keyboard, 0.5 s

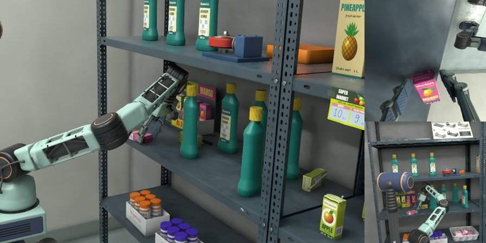R -114 500 1686, -37 87 32, -64 1 -77, 66. Base. Camera 532, 1 25 97, 100 -3 0

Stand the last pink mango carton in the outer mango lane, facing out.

> x24
